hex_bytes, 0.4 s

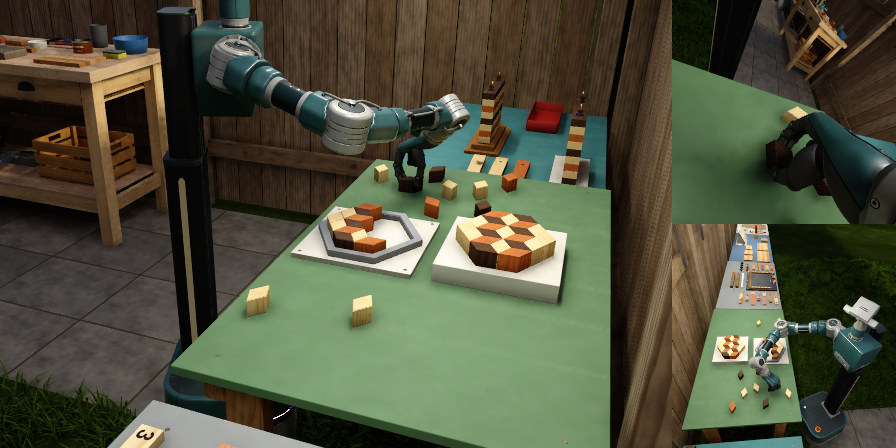R 201 614 1646, 0 100 0, -67 0 74, 32, tips 15 23 125, 24 70 126, 6 71 125, -10 40 66, -21 39 60. Base. Camera 650, 1 41 91, 100 -1 0

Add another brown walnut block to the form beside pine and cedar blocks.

8677C96047FA801855D6D80185D7E67FD7B57FB7FD7CE7F98018007C880F7FD7DD800800800
